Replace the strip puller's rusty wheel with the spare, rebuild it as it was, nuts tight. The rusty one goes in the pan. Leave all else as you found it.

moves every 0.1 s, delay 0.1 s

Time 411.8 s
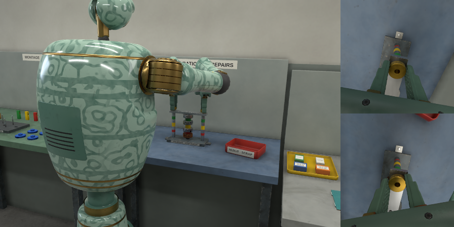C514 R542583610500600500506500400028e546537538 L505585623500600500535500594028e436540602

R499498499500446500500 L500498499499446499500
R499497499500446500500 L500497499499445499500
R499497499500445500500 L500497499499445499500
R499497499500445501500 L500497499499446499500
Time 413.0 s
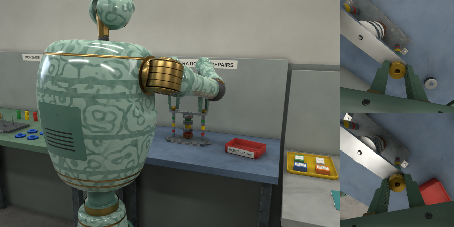C514 R541583610500600500585500553028e543543539 L505585623499600500401499487028e435534604

R500497499500547500500 L500497499501547499500
R500497499500554500500 L500497499501554499500
R499501499500554500500e506491498 L499501500501554500500
R500501500500555500500 L499502500501554501500
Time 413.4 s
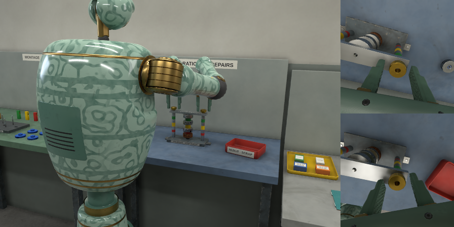C514 R542582610500600500600500500045e544541539 L505584623501600500409500542045e435535604

R500500499500555500500 L500501500501554500500
R499500499499554500500 L500500499500555500500
R499500499499554500500 L499500499501555500500
R500500500500555500500 L499500500501554500500
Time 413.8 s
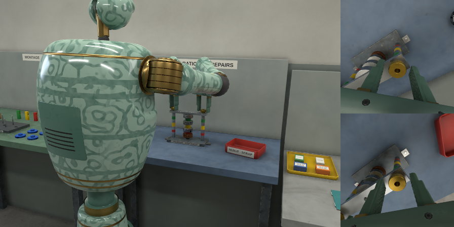C514 R542583610500600500567500426045e546538538 L505585623500600500470500595045e436538603

R500500499500555500500 L500500500501554500500
R499499499500554500500 L500500500501555500500
R500499499500554499500 L500500500501554500500
R499500499500554500500 L499500500501554500500
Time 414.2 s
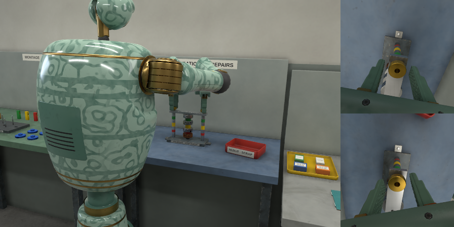C514 R542583610500600500500500400045e547535538 L505585623501600500541500591045e437540602

R499499500500554500500 L500500499501555500500
R500499500500554500500 L500499499501555500500
R500499499500555500500 L500499499501555500500
R499499499500555500500 L500499500501554500500
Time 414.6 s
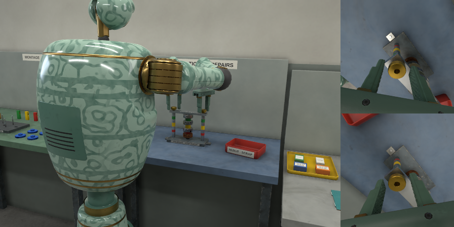C514 R541583610500600500419500441045e548532537 L505585623500600500598500520045e438542600

R500500499500554500500 L499499500501554500500
R500499499500554500500 L499500499501554500500
R500499499500554500500 L500500499501554500500
R499499499500555500500e501488500 L500499500501555500500
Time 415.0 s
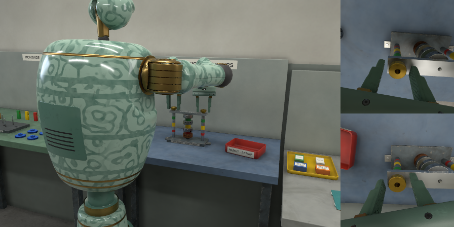C514 R542583610501600500400501509045e549529537 L505585623500600500587500450045e438544599

R499499500500547501460 L500499500501547500460
R500499500500508501460 L500499500500508500460
R500499500500467500470 L500499499499467500466
R500499500500449500500 L500499500499448500500
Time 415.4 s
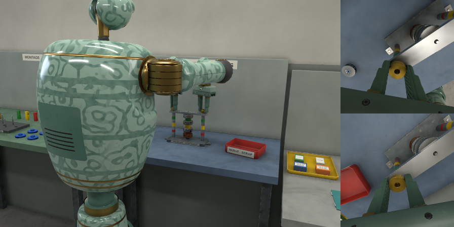C514 R541583610500600500426500567028e549526537 L505585623500600500540500408028e439545599

R500499500500445500500 L500499500499445499500
R499499500500444500500 L500499500499445499500
R499499500500445500500 L500499499499445500500
R499499500500445500500 L500499499499445499500
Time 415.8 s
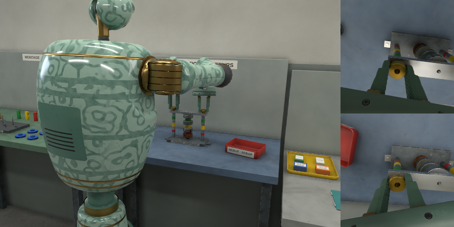C514 R542583610500600500400500503028e548530537 L505585623500600500590500456028e438543600

R499499500500446501500 L500499499499446499500
R499499500500446501500 L500499499499446499500
R499499500500445501500 L500499499499445499500
R499499500500445501500 L500499499499445499500
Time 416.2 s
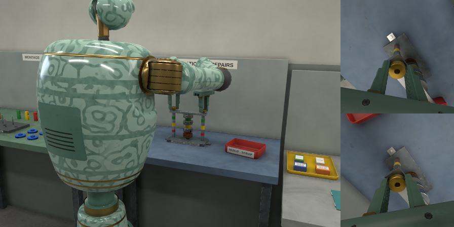C514 R542583610500600500438500421028e548533538 L505585623499600500589500546028e438542601

R499499500500446501500 L500499499499446499500
R499498500500446500500 L500499499499445499500
R499498500500445500500 L500498499499445499500
R499498499500445501500 L500498499499446499500
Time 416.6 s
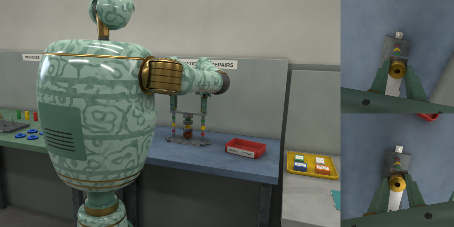C514 R542583610501600500517500401028e546537538 L505585623500600500525500597028e437540602

R499498499500445501500e499503500 L500498499499446499500
R499497499500446500500 L500498499499446500500
R499497499500446500500 L500497499499445499500
R499497499500445501500 L500497499499445499500
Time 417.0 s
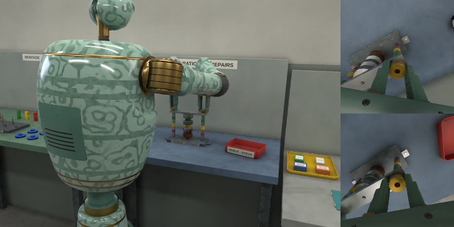C514 R542583610500600500578500438028e545539538 L505585623500600501455499589028e436537603

R499497499500445501500 L500497499499445499500
R500497499500446500500 L500497499499445499500
R500496499500450500500 L500496499499449499500
R500496499500469501500 L500496499500469499500
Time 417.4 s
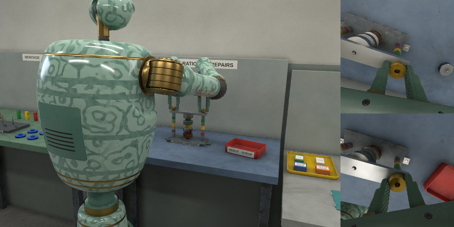C514 R541583610500600499596500527028e544542539 L505585623499600500401499515028e436535604

R500496499500489501500 L500496499500489499500
R500497499501498500500
hold
hold
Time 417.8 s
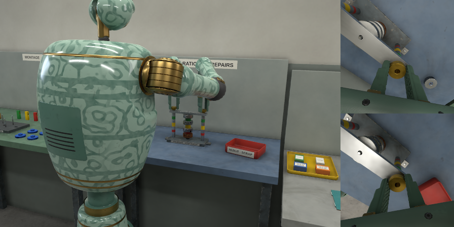C514 R541583610500600499585500552028e543543539 L505585623499600500401499487028e435534604

R500497499500524500517 L500497499500524499517
R500497499500547500500 L500497499500547499500
R500498499500554500500 L499500499500554500500
R500501499500555500500 L499501500501554500500
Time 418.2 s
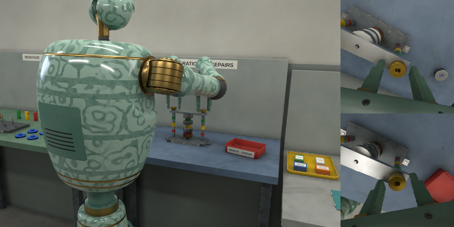C514 R542582610500600500598500520045e544541539 L505584623500600500402500522045e436535604

R500501499499554500500 L500501500501554500500
R500500499499554500500 L500500500501555500500
R499500500500555499500 L500500499501555500500
R499500499500555499500 L499501499501555500500
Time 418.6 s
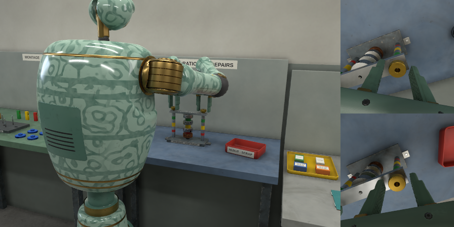C514 R542582610500600500581500441045e545539538 L505584623500600500450500587045e436537603

R499499499500554500500 L499500500501554500500
R500500500500554500500 L500500500501554500500
R500500500500555500500 L500500500501555501500
R500499499500555500500 L499500500501555501500
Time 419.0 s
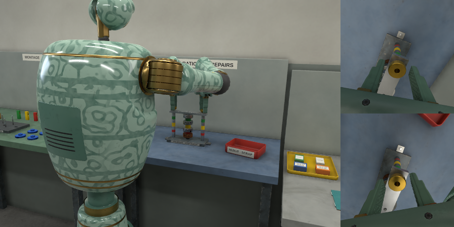C514 R541583610500600500511500401045e547536538 L505585623501600500531500595045e436540602

R499499499500554500500 L500499499501554500500
R499499499500554500500 L500499499501554500500
R499499499500554500500 L500500499501555500500
R500500499500555500500 L500500500500555500500
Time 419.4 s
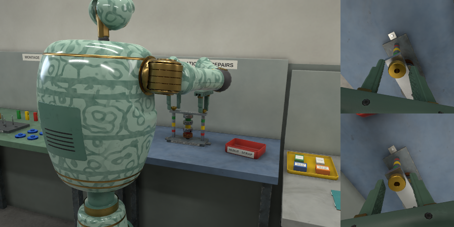C514 R541583610500600500434500425045e548533537 L505585623500600500591500541045e438542601

R500499499500555500500 L499499500501554500500
R500499500500554500500e501488500 L499499500501554500500
R499499500500554500500 L500500500501555500500
R499499499500555500500 L500500499500555500500
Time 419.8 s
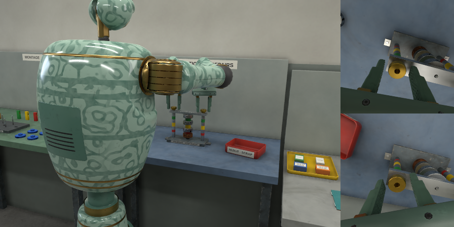C514 R542583610501600500400501499045e549529537 L505585623500600500592500460045e438544600

R500499499500555501500 L500499499500554500500
R500499499500547501460 L500499500501547500460
R500499500500508500460 L500499500501508500460
R499499500500467500466 L499499499500467500467
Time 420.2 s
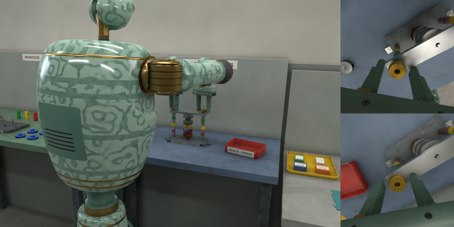C514 R542583610500600500429500571034e549525537 L505585623500600500536500407033e439545599

R500499500500448500500 L499499500499449499500
R500499500500444500500 L499499499499445499500
R500499500500445500500 L499499499499445500500
R499499500501445500500 L500499499499446500500
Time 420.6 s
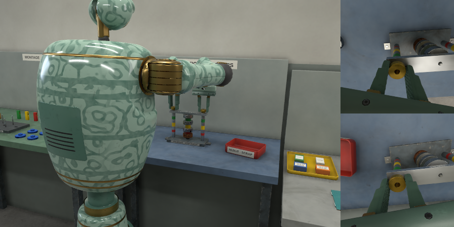C514 R542583610500600499401500514028e548529537 L505585623500600500585500447028e438544600

R499499500501445500500 L500499499499445500500
R499499500500446500500 L500499499499445499500
R499499500500445500500 L500499499499446499500
R499499500500445501500 L500499499499446499500
